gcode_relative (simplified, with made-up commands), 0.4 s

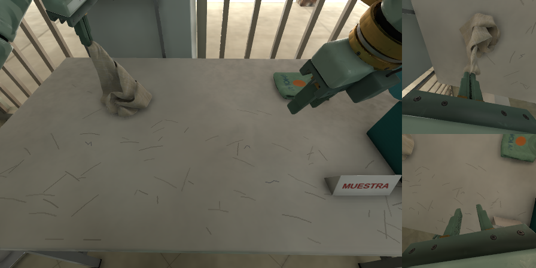R 463 -180 202, 32 12 -94, 37 -93 1, 34. L 707 292 203, 22 21 -95, -96 21 -18, 2. Base. Head 0 50. Camera 214 0 414, 64 0 -77, 0 -100 0

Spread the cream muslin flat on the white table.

T1 G91 G1 X0.5 Y12.7 Z4.8 A2.6 B-4.6 C3.7 S34.0
T2 G91 G1 X-25.8 Y-19.9 Z60.4 A-7.4 B-2.5 C11.4 S0.0
